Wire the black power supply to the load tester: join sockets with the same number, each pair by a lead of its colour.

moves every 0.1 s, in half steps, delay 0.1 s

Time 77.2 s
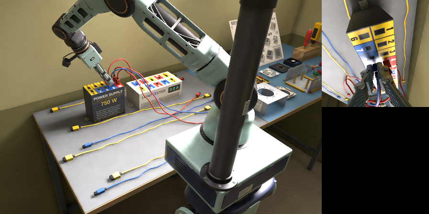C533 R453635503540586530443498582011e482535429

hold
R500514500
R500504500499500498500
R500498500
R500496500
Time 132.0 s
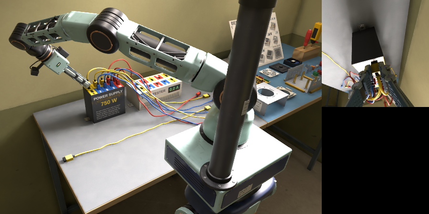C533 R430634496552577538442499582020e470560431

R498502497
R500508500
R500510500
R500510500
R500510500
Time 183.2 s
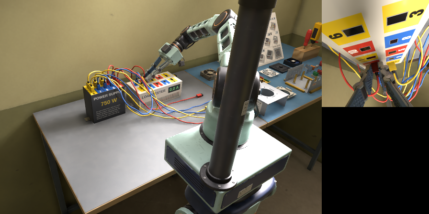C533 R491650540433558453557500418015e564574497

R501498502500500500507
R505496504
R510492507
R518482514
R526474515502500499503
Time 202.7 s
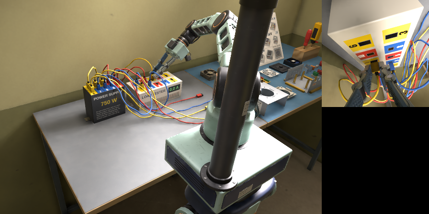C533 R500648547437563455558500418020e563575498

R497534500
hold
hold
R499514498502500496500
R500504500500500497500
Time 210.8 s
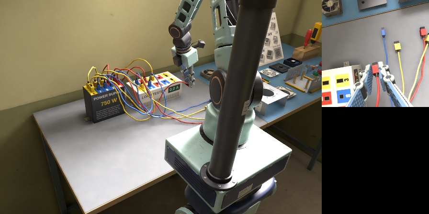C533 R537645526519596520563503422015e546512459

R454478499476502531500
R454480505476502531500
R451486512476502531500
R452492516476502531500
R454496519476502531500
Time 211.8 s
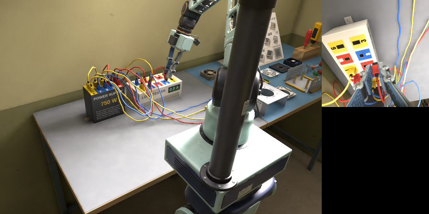C533 R514640533468592479558502419015e566531478

R465522514488502517500
R475518507496502508500
R486510501500500503500
hold
hold
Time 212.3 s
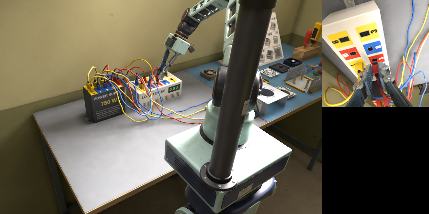C533 R506645537456585471557502418015e567543486

hold
hold
hold
hold
hold
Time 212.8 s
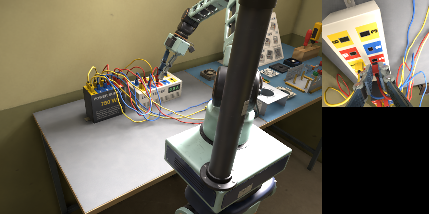C533 R506645537456585471557502418015e567543486

R500508500499500498500
R500514500
R499514498
R500510500
R500508500
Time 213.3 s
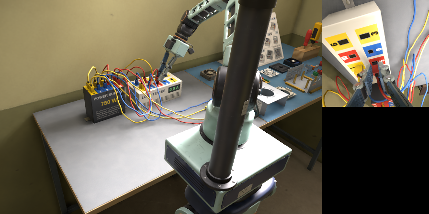C533 R506647537457585470557501418015e566545487

R500508500
R500510500
R500512500
hold
hold
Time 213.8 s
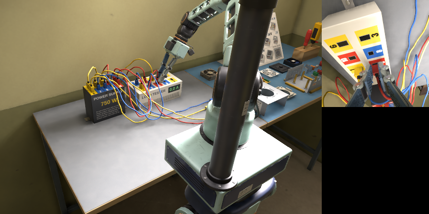C533 R506648537456585470557501418015e566546488

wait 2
R500516500
R499524498500500497500
R499528498
R499528498502500496500
R499528498
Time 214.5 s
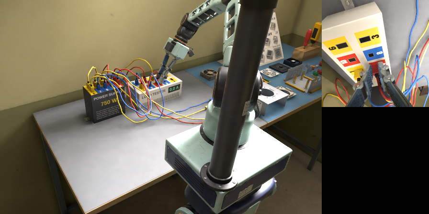C533 R506650537456585470557501418015e566547488

R500526500
R500516500500500497500
R500504500499500498500
R500500500
R500498500500500500500
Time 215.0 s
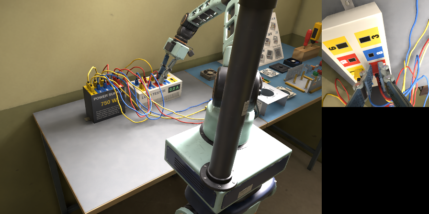C533 R506650537457585470557500418015e566546488

hold
hold
R500500500500500500510
R500500500500500500507
R505496504
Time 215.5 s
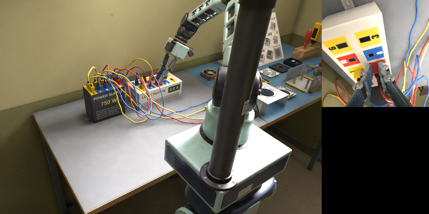C533 R506650537457585470557501418024e566546488

R513490508
R520480513
R525474516502500499503
R536474511507500490500
R544478505513500480500
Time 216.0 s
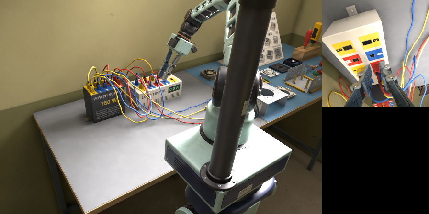C533 R511645540458586471557501418025e567545487

R545486496516500475500
R543494490518500471500
R544498489520502470500
R548500487520502470500
R552504486519500468500
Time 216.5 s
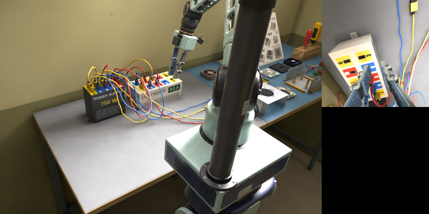C533 R523643538480597487556500417026e563530478

R553508487519500468500
R552510486520500470500
R553512487520500470500
R554512489520502470500
R553514490520502470500
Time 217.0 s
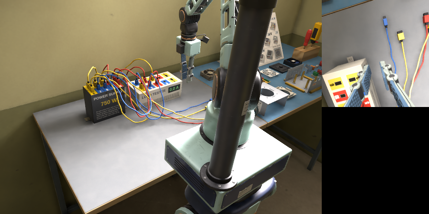C533 R538645534508600505556499417026e554519468

R551518491520500470500
R550520493520500470500
R546522495519502468500
R546522498519502468500
R543524500520500470500
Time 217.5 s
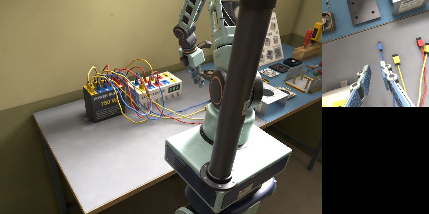C533 R553651532538589524555499416026e536518464

R540526500520500470500
R536528501520502467500
R534528505520502467500
R529528505521502469500
R528528507521502469500
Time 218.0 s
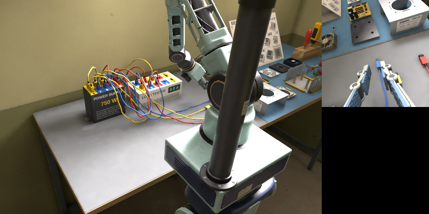C533 R562657533561570538554499416026e510532465

R524534509520500470500
R520538510519500473500
R513536508513500480500
R506530505507500490500
R504518502
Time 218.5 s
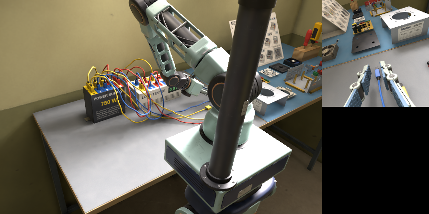C533 R567665535573551546553500416026e494551467

hold
hold
hold
R503510500500500500496
R505518504
R505522504
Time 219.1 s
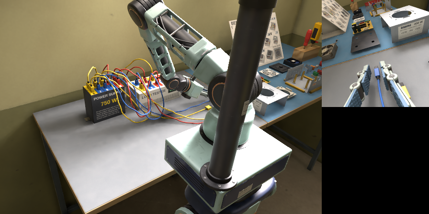C533 R567668535573550546553500415023e492557468

R501524502
R500520500
R500514500
R500508500
hold
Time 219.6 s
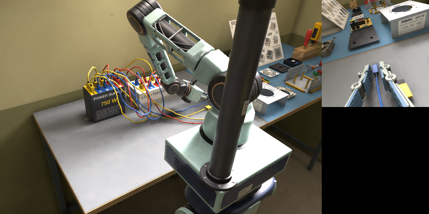C533 R568672536573549546553500415021e492561469

hold
R500506500498500501490
R500506500498500501490
R500506500500500503490
R500506500500500503485
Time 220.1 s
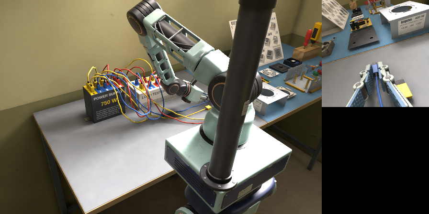C533 R568672536574549546553500415012e492561469

hold
hold
hold
R498506501
hold
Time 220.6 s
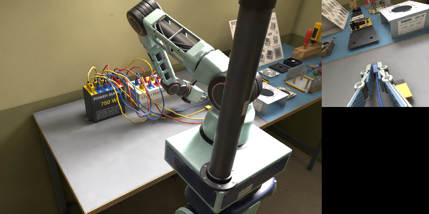C533 R568672536574549546553500415011e492561469

hold
R489486498494498509500
R476466495489498516500
R467450493484500522500
R458452491482500526500
R452452493480500530500
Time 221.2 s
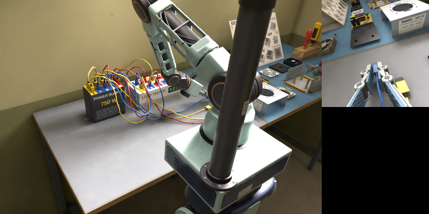C533 R564667535568560543554500416011e498547468

R448454491480500530500
R445454494479500528500
R442456496479498528500
R440458497480498530500
R442458499480500530500
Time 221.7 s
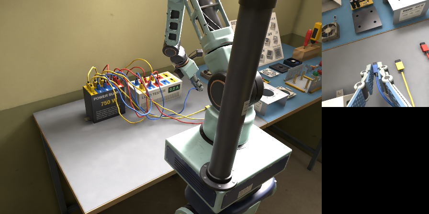C533 R549654533548582530555499416011e522523464

R443462501479500531500
R444466502479500531500
R448470504479500531500
R450474507479498531500
R453478511479498531500
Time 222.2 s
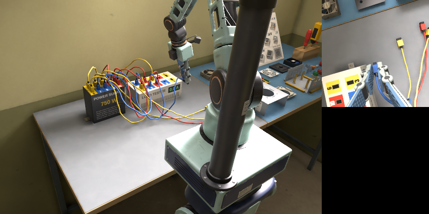C533 R533644533520597512555499417011e544517465

R457482513480500530500
R461486515480500530500
R466490515480500530500
R472494519480500533500
R474498519480498533500
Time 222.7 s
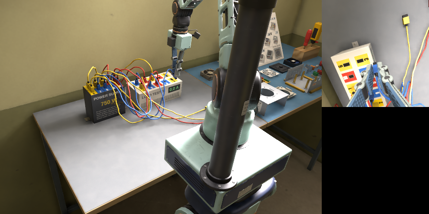C533 R522639537492599494556500417011e556524473

R479502518480498530500
R483506518480500530500
R485512516480500530500
R486518515482500529500
R486522511487500520500
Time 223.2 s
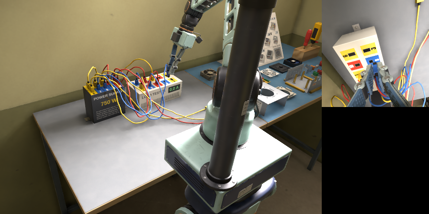C533 R517640542467592477557500418011e565537483

R485522504493500510500
R492514499
hold
hold
R500504500
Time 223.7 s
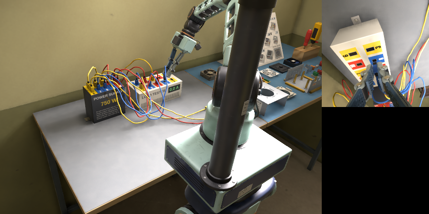C533 R515645543458586472557501418011e567546488

R500510500
R499512498
R500510500
R500512500
R500516500
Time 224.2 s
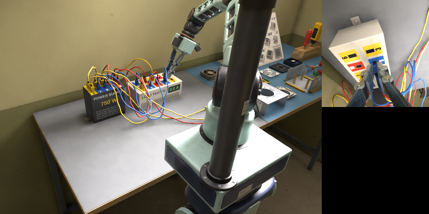C533 R515647543458586472557501418011e567547488

R500518500
R500522500500500497500
R500528500
R499534498502500496500
R499532498
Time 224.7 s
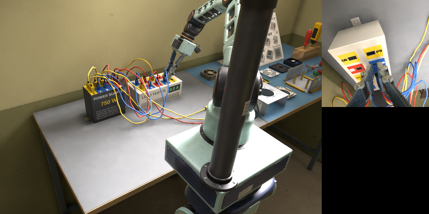C533 R515649543458586472557501418011e567548489

R500524500
R500514500500500497500
R500502500499500498500
R500498500
R500496500
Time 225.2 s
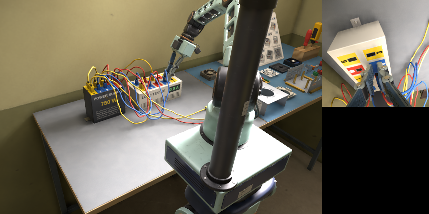C533 R515649543458586471557501418011e567548489

hold
hold
R500498500500500500510
R501498502500500500507
R505494504
